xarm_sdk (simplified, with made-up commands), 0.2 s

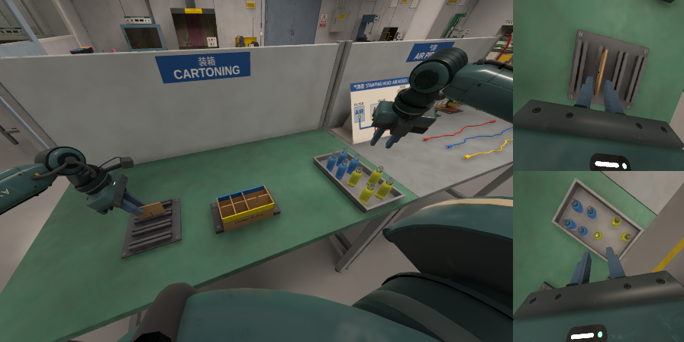R 362 -538 231, 25 -25 -94, -70 -71 1, 29. L 537 173 71, -2 -34 -94, -100 5 0, 21. Base. Head -23 41. Camera 107 -33 496, 69 -29 -66, -39 -92 0
right.set_servo_cartesian([362.2, -537.7, 230.6, 179.5, -20.7, -44.4])
right.set_gripper_position(223)
left.set_servo_cartesian([536.6, 172.9, 71.4, 179.9, -19.7, -92.6])
left.set_gripper_position(161)
base.move(0.0, 0.0, 0.0)
head.move(-22.9, 41.2)

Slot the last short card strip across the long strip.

right.set_servo_cartesian([362.1, -537.7, 230.6, 179.5, -20.7, -44.4])
left.set_servo_cartesian([537.5, 172.5, 71.4, 180.0, -19.7, -92.6])
left.set_gripper_position(0)
base.move(0.0, -0.1, 0.0)
head.move(-22.8, 41.2)
